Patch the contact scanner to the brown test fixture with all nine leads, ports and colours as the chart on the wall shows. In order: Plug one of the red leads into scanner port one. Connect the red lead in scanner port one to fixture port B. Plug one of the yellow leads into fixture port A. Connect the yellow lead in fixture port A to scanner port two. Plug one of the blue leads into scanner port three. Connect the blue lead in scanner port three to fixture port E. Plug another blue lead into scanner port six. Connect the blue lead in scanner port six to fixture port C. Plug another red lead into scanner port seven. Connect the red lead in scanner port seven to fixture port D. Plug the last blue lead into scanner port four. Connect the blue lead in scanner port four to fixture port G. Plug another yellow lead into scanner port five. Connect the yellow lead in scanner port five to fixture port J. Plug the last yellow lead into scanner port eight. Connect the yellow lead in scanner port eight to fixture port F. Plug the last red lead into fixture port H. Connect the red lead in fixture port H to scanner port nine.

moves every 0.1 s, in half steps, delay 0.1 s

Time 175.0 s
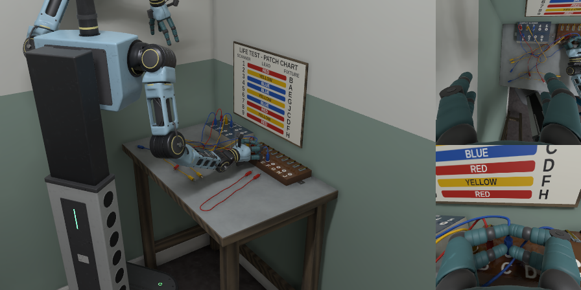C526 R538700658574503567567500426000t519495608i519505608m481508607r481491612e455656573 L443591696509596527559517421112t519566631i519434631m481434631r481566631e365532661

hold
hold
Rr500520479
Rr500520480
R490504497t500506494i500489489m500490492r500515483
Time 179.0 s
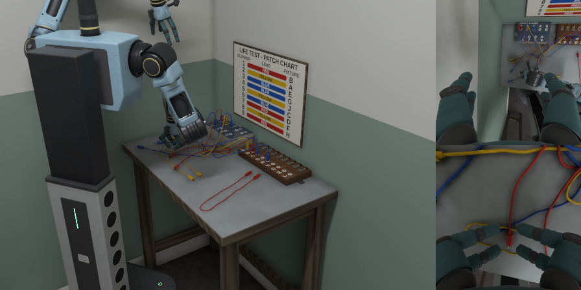C526 R450711674501600501580500439021t519482609i519519609m481519609r481481609e474655601 L444591696509596527559517421112t519566631i519434631m481434631r481566631e365532661

R502532500506506496500t500505500i500495500m500495500r500505500
R500516500t500505500i500495500m500495500r500505500
Rt500505500i500495500m500495500r500505500
R498502498t500505500i500495500m500495500r500505500
Rt500505500i500495500m500495500r500505500
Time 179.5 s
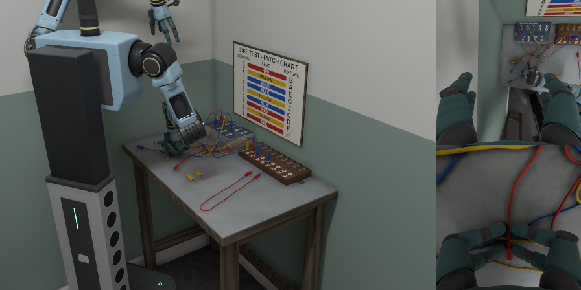C526 R450716674503600504577500437006t519490609i519512609m481512609r481488609e472655600 L444591696509596527559517421112t519566631i519434631m481434631r481566631e365532661

Rt500505500i500495500m500499500r500500501
Rt500504500i500495500m500501500r500499500
Rt500501499i500499499m500497498r500503498
Ri500499498
Rt500501498i500498498m500495498r500505498
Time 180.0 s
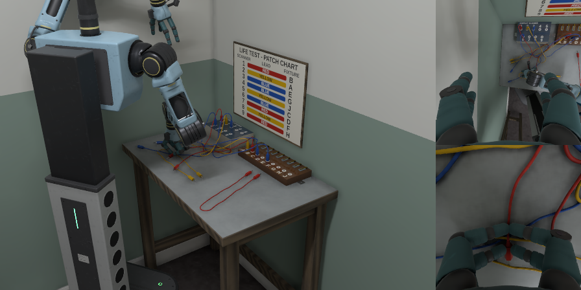C526 R450717674503600504577500437000t519494609i519508609m481510609r481490609e472655600 L444591696509596527559517421112t519566631i519434631m481434631r481566631e365532661

hold
hold
R498498500
R500490500
R500478500
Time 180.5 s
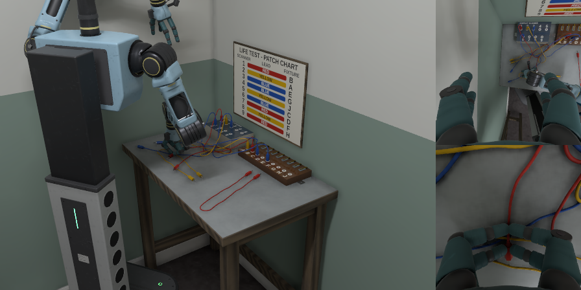C526 R450716674503600504577500437000t519494608i519507609m481510610r481490610e472655600 L444591696509596527559517421112t519566631i519434631m481434631r481566631e365532661

R500462498
R498454498e512494505
R498462498
hold
hold
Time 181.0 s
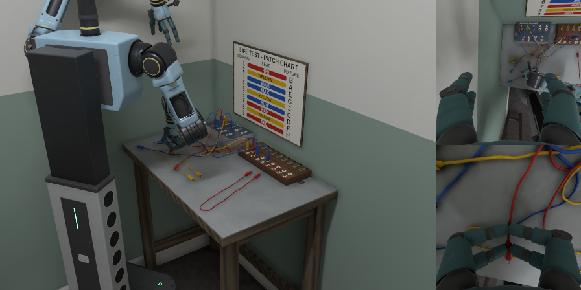C526 R450710674503600504578500437000t519494608i519507609m481510610r481490610e474655600 L444591696509596527559517421112t519566631i519434631m481434631r481566631e365532661

hold
hold
R498484498
R498472498
R498472498
R498482500
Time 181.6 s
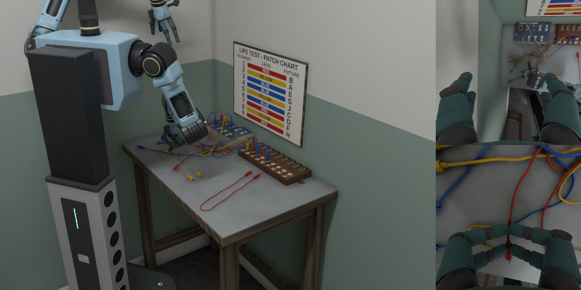C526 R450707674503600504577500437000t519494608i519507609m481510610r481490610e474655600 L444591696509596527559517421112t519566631i519434631m481434631r481566631e365532661

hold
hold
hold
R500496504506494504500
R501492512514486505500
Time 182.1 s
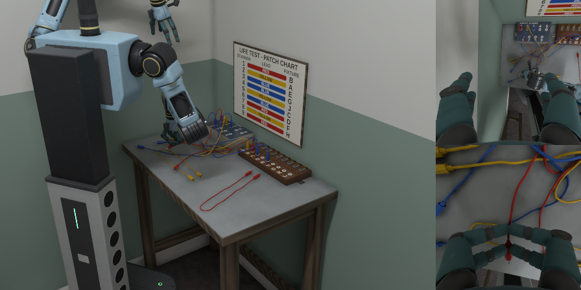C526 R450705674503600504578500437000t519494609i519507609m481510610r481490610e474654600 L444591696509596527559517421112t519566631i519434631m481434631r481566631e365532661

R503478526530472502500
R504464538546460494500
R504452546551456471500
R505448550544464452500
R509462554519496447500
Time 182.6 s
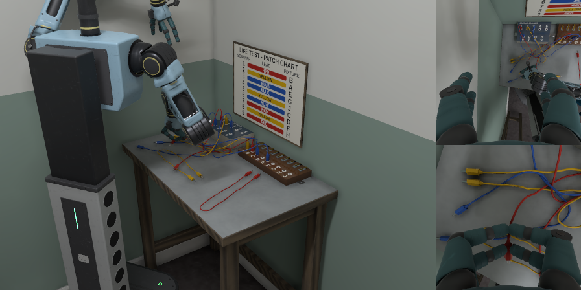C526 R452700681505596528590508456000t519494608i519507609m481510610r481490610e479653596 L444591696509596527559517421112t519566631i519434631m481434631r481566631e365532661

R515480555496532458500
R518506545475562487500e431510596
R518528529465578516500e432504586
R515546511468582542500
R510552499475580553500
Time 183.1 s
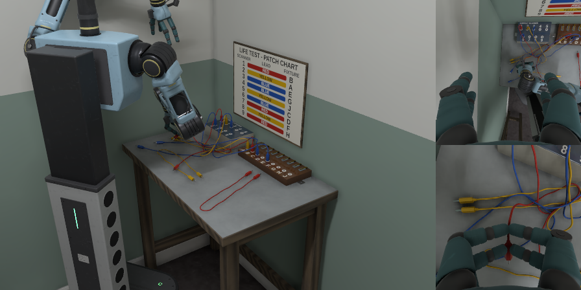C526 R456699690526595515575490434000t519494608i519507609m481510610r481490610e471654610 L443591696509596527559517421112t519566631i519434631m481434631r481566631e365532661

R506548492484566549500
R502538492492548538500
R500522494497528522500
hold
R500502498500506504500
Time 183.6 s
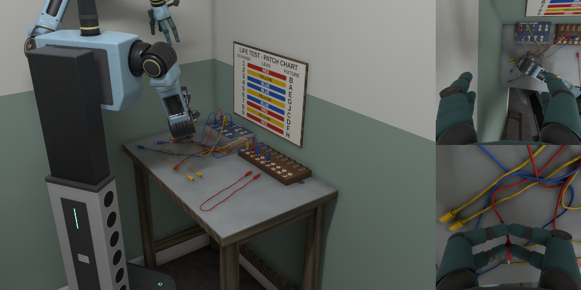C526 R456708689500600500546500411000t519494609i519507609m481510610r481490610e464655613 L444591696509596527559517421112t519566631i519434631m481434631r481566631e365532661

hold
hold
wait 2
R498518500
R498536500
R498546500
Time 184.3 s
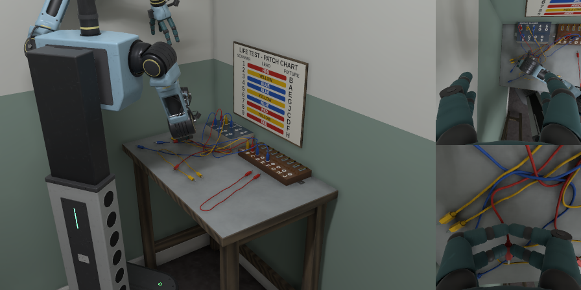C526 R456708689499600500545501411000t519494608i519507609m481510610r481490610e463655613 L444591696509596527559517421112t519566631i519434631m481434631r481566631e365532661

R498544498
R498534498
R498524498
hold
Rt500503498i500495497m500493495r500507495
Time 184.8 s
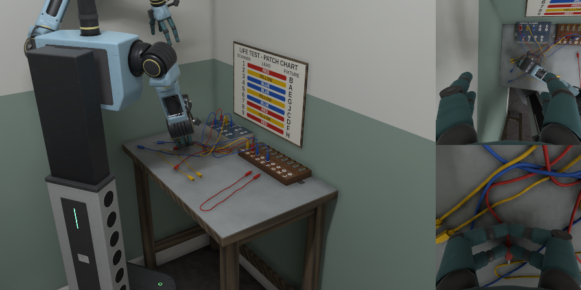C526 R456717689499600500545500411000t519494608i519507609m481510610r481490610e462655613 L444591696509596527559517421112t519566631i519434631m481434631r481566631e365532661

Rt500508494i500489491m500486489r500513489
Rt500511491i500484485m500481483r500519483
Rt500511491i500484485
Rm500481483
Rt500507493i500487488m500484485r500517485
R500496498t500497498i500498496m500495493r500506493
R500494498t500488501i500512501m500509499r500492499
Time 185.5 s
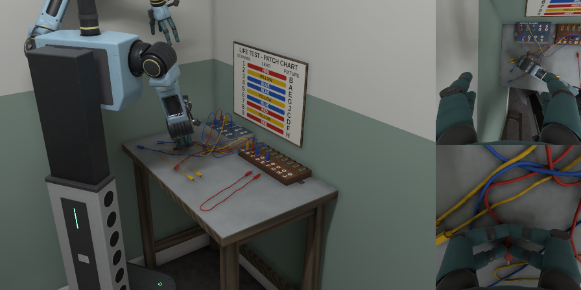C526 R456717689499600500545500411000t519496607i519506607m481509610r481491609e462655613 L444591696509596527559517421112t519566631i519434631m481434631r481566631e365532661

Rt500485502i500518502m500514500r500486500
R498494498t500485503m500515501r500484501
R498490498m500509500r500490500
R498478498t500495500m500504500r500496500
R498462498i500501500e510498501
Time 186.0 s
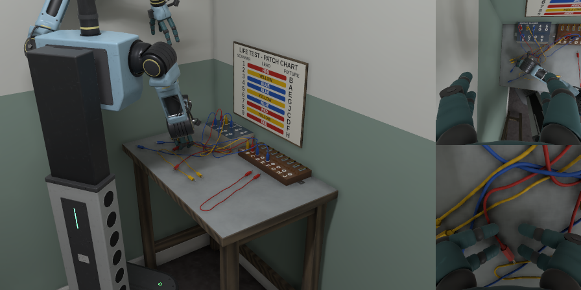C526 R456716689499600500545501411027t519479609i519522609m481523609r481477609e462655613 L444591696509596527559517421112t519566631i519434631m481434631r481566631e365532661

R498452498r500501500
R500450500
R500458500
R500470500
hold
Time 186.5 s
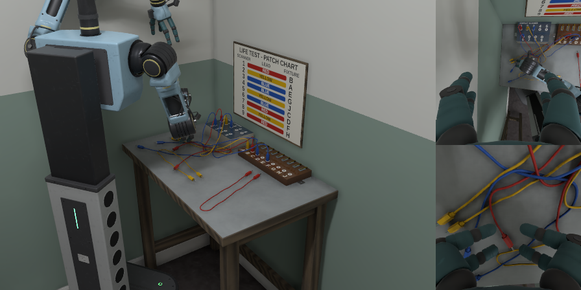C526 R456708689499600501545501411030t519477609i519523609m481523609r481477609e464655613 L444591696509596527559517421112t519566631i519434631m481434631r481566631e365532661

R498492498
hold
hold
hold
R496498502500486500500
R492498504500470500500
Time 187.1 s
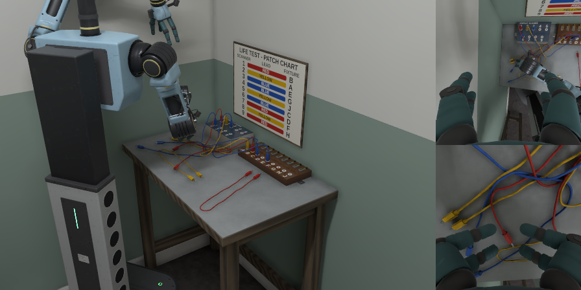C526 R456706689499600500545501411030t519477609i519523609m481523609r481477609e464655613 L444591696509596527559517421112t519566631i519434631m481434631r481566631e365532661

R486498507498450500500
R482500509498436500500
R482500509498436502500
R486500507498444502500
R490498503500464502500
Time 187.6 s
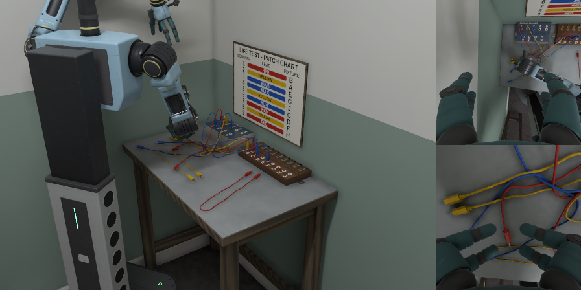C526 R454706691499600499571500429030t519477609i519523609m481523609r481477609e466654616 L444591696509596527559517421112t519566631i519434631m481434631r481566631e365532661

hold
hold
R498498498500498500500
hold
hold
R498522500498504500500t500505500i500495500m500495500r500505500
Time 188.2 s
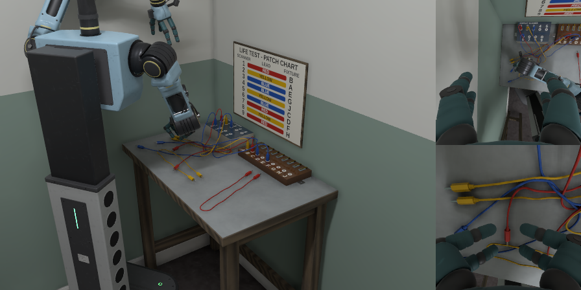C526 R453706691499600498581500442030t519477609i519523609m481523609r481477609e467653617 L444591696509596527559517421112t519566631i519434631m481434631r481566631e365532661

R498544500498508502500e496498508
R496556500496510502500t500505500i500495500m500495500r500505500
R496554500498508502500t500505500i500495500m500495500r500505500
R498542500t500505500i500495500m500495500r500505500
R498528498t500505500i500495500m500495500r500505500
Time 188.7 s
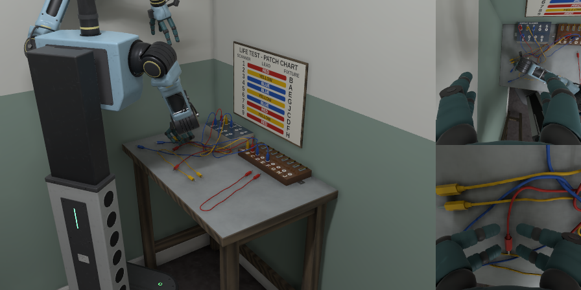C526 R453714691498600496579500438019t519482609i519518609m481518609r481482609e466653618 L444591696509596527559517421112t519566631i519434631m481434631r481566631e365532661

R498514498t500505500i500495500m500495500r500505500
R498506498t500505500i500495500m500495500r500505500
Rt500505500i500495500m500495500r500505500
Rt500505500i500495500m500495500r500505500
Rt500505500i500495500m500501500r500499500
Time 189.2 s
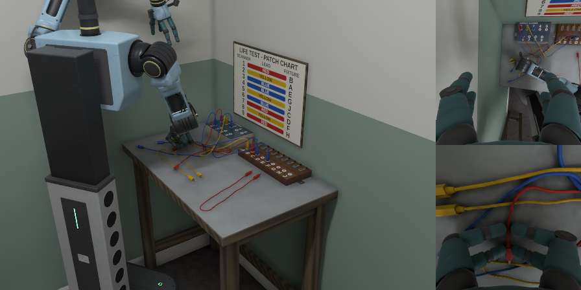C526 R453718691497600497578500438004t519490609i519511609m481511609r481489609e465653618 L444591696509596527559517421112t519566631i519434631m481434631r481566631e365532661

Rt500505500i500495500m500501500r500499500
Rt500505500i500495500
Rt500506500i500494500
Ri500493499
Rt500502498i500495498m500499500
Rt500505495i500492494m500494497r500505497
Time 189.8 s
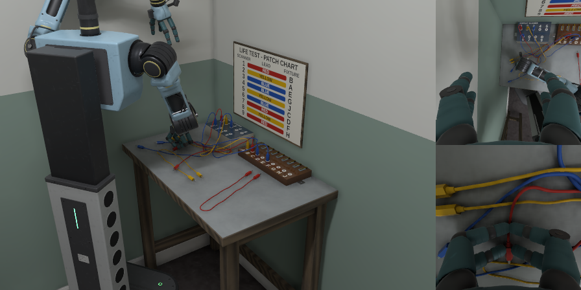C526 R453717691497600497578500438000t519495612i519507612m481512609r481489609e465653618 L444591696509596527559517421112t519566631i519434631m481434631r481566631e365532661

hold
R498490498r500505497
R498478498
R500462498i500492494
R500454500t500506495i500492493m500495497r500505497
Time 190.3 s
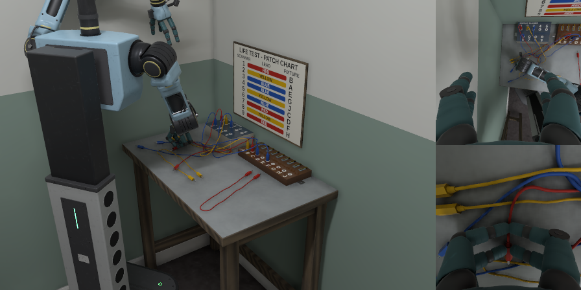C526 R453716691497600497578500438000t519495611i519507612m481510609r481490609e465653618 L444591696509596527559517421112t519566631i519434631m481434631r481566631e365532661

R500462498t500507495i500491493r500506497
Ri500490492m500494496r500507496
R498490498t500507494
Rt500508494i500489492m500493495r500508495
Ri500488491m500492494r500508494
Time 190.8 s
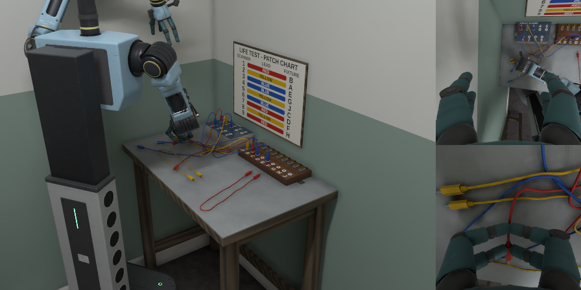C526 R453710691497600497578500438000t519495611i519507611m481510609r481490609e466653617 L444591696509596527559517421112t519566631i519434631m481434631r481566631e365532661

Rt500508493i500488490
R498494500502500502500t500509493i500487490m500491493r500509493
R498486502508498508500m500490493r500510493
R500470506521492519500t500510492i500486489m500490492r500510492
R504450508538486530500i500486488m500489492r500511492
R509432512556480537500i500485487m500489491r500511491
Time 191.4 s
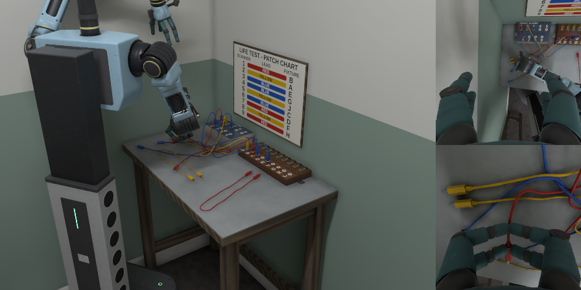C526 R453708692494600501579505439000t519495611i519507611m481510609r481491609e467653616 L444591696509596527559517421112t519566631i519434631m481434631r481566631e365532661

R513422511570474536500t500511491m500488491r500512491e541508404
R519418513580472530500i500484486m500488490r500512490
R523418515587470520500m500487490r500513490
R527420517592470505500t500511490i500483485m500487489r500513489
R531422518596472491500m500486488r500514488
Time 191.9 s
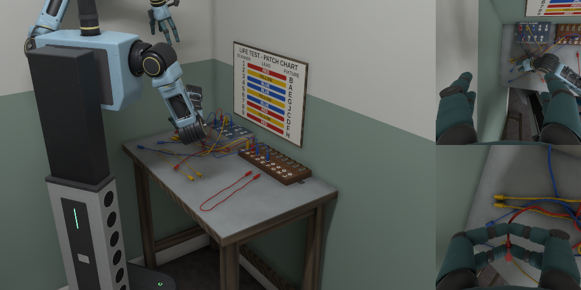C526 R455694695469586540582546465000t519495611i519507611m481509609r481491609e474655597 L444591696509596527559517421112t519566631i519434631m481434631r481566631e365532661

R535424520597472475500t500512489i500482484
R539428520596476461500i500482483m500485487r500515487
R543434522593478445500t500513489
R549442524589484431500t500513488i500481482m500484486r500516486
R555452527584492422500
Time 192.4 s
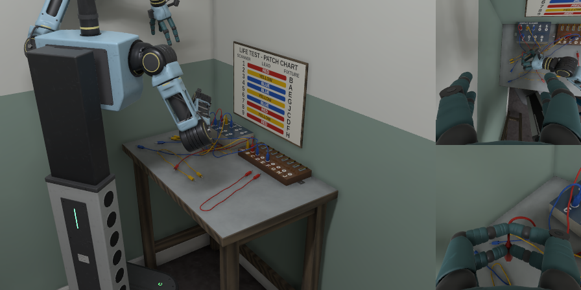C526 R462678701467552579591539513000t519496610i519507611m481509609r481491609e478652581 L444591696509596527559517421112t519566631i519434631m481434631r481566631e365532661

R564464531580504416500i500480481m500484485r500516485
R574474532573522430500t500514487i500480480m500483484r500517484
R586486532566542459500
R590494531558556489500
R590504527551566515500
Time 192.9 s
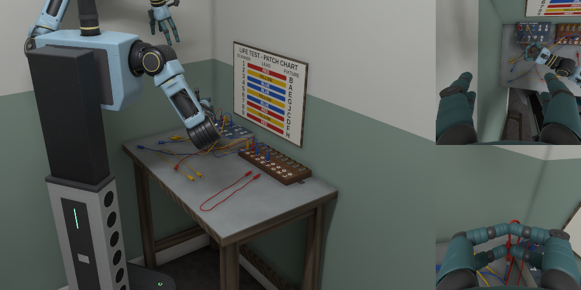C526 R476670708489515598598483514000t519496610i519507611m481509609r481491609e485648578 L444591696509596527559517421112t519566631i519434631m481434631r481566631e365532661

R586518528541574526500
R582538530530580531500
R572558528511582527500
R553580525493576522500
R531582518481562519500
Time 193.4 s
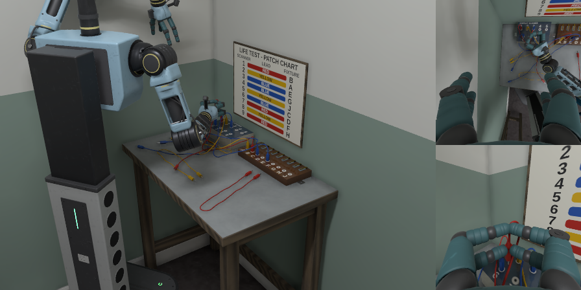C526 R495674714536490593593498463000t519496610i519507611m481509609r481491609e467657590 L444591696509596527559517421112t519566631i519434631m481434631r481566631e365532661

R510570509479544513500
R500546504484526509500
R496524500
hold
R498502498498502502500
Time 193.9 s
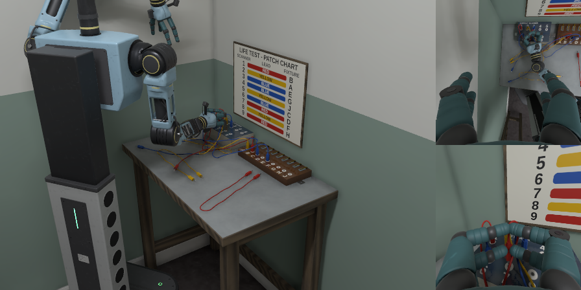C526 R500686716562502578578500438000t519496610i519506611m481509609r481491609e449659603 L444591696509596527559517421112t519566631i519434631m481434631r481566631e365532661

hold
hold
R498500500
R500502502
R502504504
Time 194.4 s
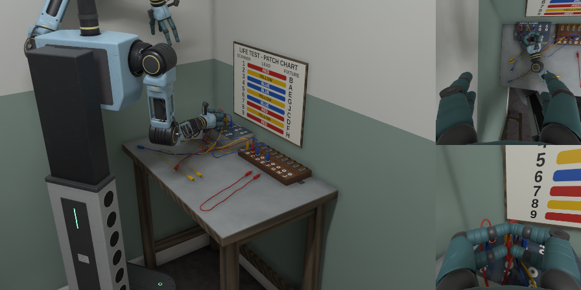C526 R500687716563504578578501437000t519496610i519506611m481509609r481491609e448659603 L444591696509596527559517421112t519566631i519434631m481434631r481566631e365532661

R502508504
R500510504
R498512502
R498512500
R498516498
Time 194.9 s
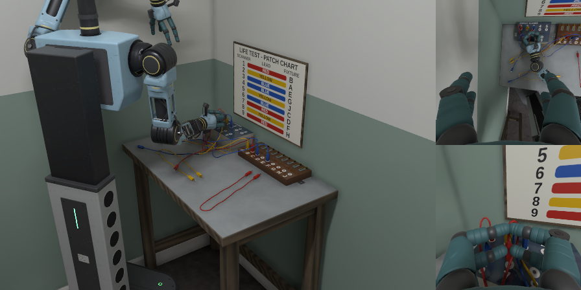C526 R500688717563503578578501437000t519496610i519506611m481509609r481491609e450658605 L444591696509596527559517421112t519566631i519434631m481434631r481566631e365532661

R498520498
R498518500
R496518500
R496520500
R496522500
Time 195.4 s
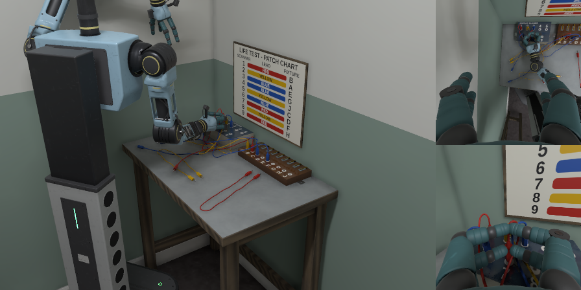C526 R500691717563503578578500437000t519496610i519506611m481509609r481491609e452658606 L443591696509596527559517421112t519566631i519434631m481434631r481566631e365532661

R498524500
R498524500
hold
R498500500
hold
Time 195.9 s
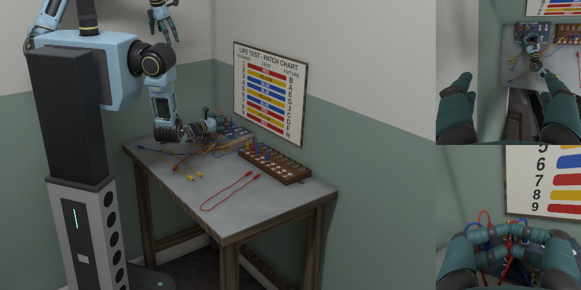C526 R500692717563503578578500437000t519496610i519506611m481509609r481491609e453658607 L443591695509596527559517421112t519566631i519434631m481434631r481566631e365532661

hold
hold
hold
hold
R494498494t500511489i500482482m500485486r500515486
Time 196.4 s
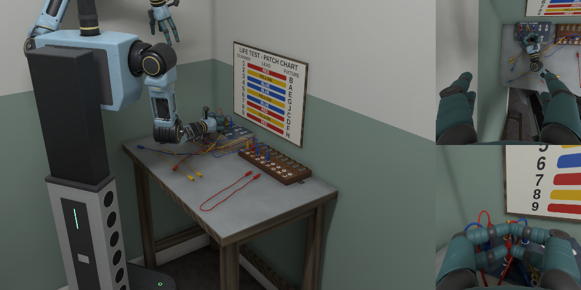C526 R500692717563504578578500437000t519496610i519506611m481509609r481491609e452658606 L444591696509596527559517421112t519566631i519434631m481434631r481566631e365532661

R487496485502500500500t500501494i500493491m500494493r500505493
R472486463506496498500t500487498i500509497m500508499r500492499
R455472440508492496500t500484499i500517499m500513500r500486500
R438444415510480492500t500485501i500518501m500514501r500485502
R429422405509466486500t500490501i500512501r500490501
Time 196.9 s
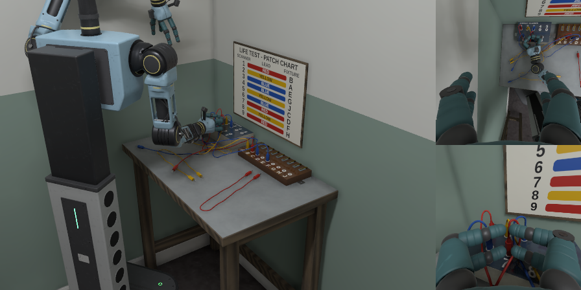C526 R497691713561502579579501439010t519486608i519512608m481514608r481486607e450659600 L444592697509596527559517421112t519566631i519434631m481434631r481566631e365532661

R428412414503448476500t500496501m500504501r500496501
R430414429492432466500i500501500
R435428447480424461500
R440444457470420459500
R442460461460420464500
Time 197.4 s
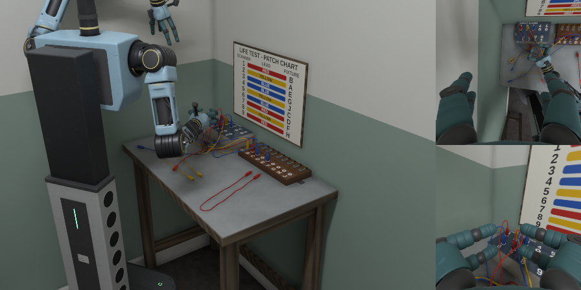C526 R484675698531497595594487469030t519477609i519523609m481523609r481477609e459656572 L444591696509596527559517421112t519566631i519434631m481434631r481566631e365532661

R444472459452422470500
R446482455445428481500
R445492449437436491500
R447502443428446506500
R447512437421458516500
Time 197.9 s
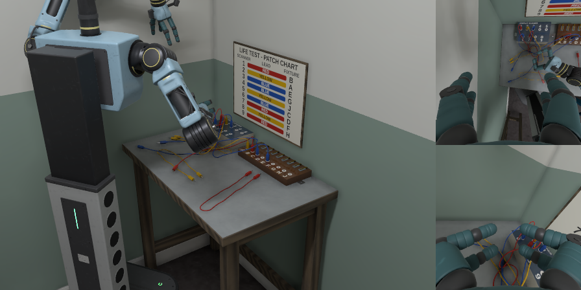C526 R473671689483527595592469525030t519477609i519523609m481523609r481477609e484642562 L444591696509596527559517421112t519566631i519434631m481434631r481566631e365532661

R450524428413476524500
R456532422407492527500
R460542416403510527500
R461548412401524523500
R463556410401538515500
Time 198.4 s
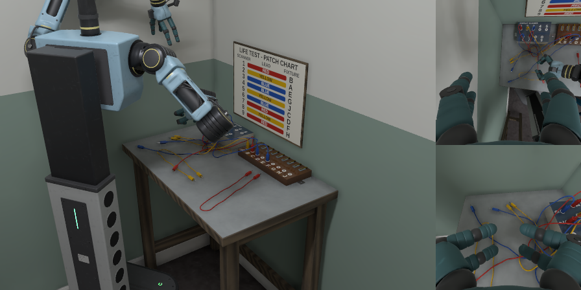C526 R463677675462569562588506547030t519477609i519523609m481523609r481477609e494635565 L444591696509596527559517421112t519566631i519434631m481434631r481566631e365532661

R463564410402548507500
R465570410410558493500
R466576414417564480500
R470582419428570468500
R474582431440568459500
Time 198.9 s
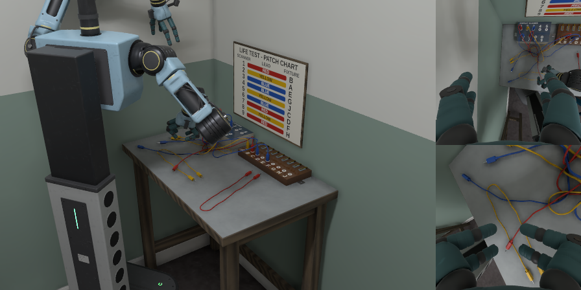C526 R457691657472594520596528503030t519477609i519523609m481523609r481477609e492641572 L444591696509596527559517421112t519566631i519434631m481434631r481566631e365532661

R481568451458556462500
R488550469474538469500
R493528484487522481500
R498514492
hold
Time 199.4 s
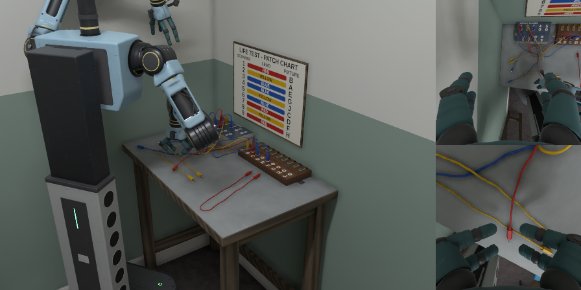C526 R454704647497600498593502464030t519477609i519523609m481523609r481477609e483649576 L444591696509596527559517421112t519566631i519434631m481434631r481566631e365532661

hold
hold
R500520498506504498500t500505500i500495500m500495500r500505500
R502542498512508495500
R502556498516510493500t500505500m500495500r500505500
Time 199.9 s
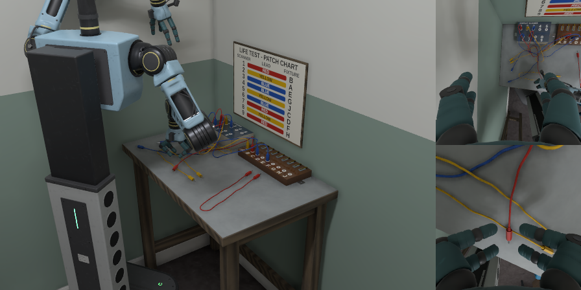C526 R455706646499600498592500462026t519479609i519521609m481521609r481479609e482649576 L444591696509596527559517421112t519566631i519434631m481434631r481566631e365532661

R502554498516508493500t500505500i500495501m500495500r500505500e495496480
R500542498512506493500t500505500i500495501m500495500r500505500
R500528498t500505500i500495500m500495500r500505500
R498516498t500505500i500495500m500495500r500505500
Rt500505500i500495500m500495500r500505500
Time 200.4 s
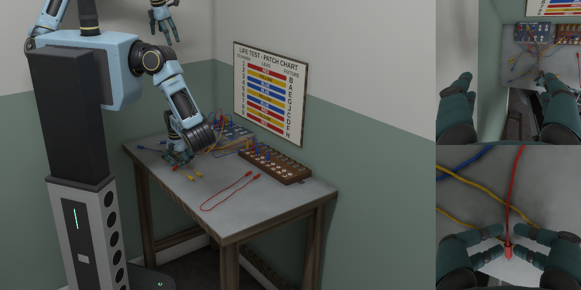C526 R455715646503600506590500457011t519487609i519514609m481514609r481486609e481649573 L444591696509596527559517421112t519566631i519434631m481434631r481566631e365532661

Rt500505500i500495500m500495500r500505500
Rt500505500i500495500m500495500r500505500
Rt500505500i500495500m500500499r500500499
Ri500495500r500499499
Rt500503498i500496497m500494496r500506496
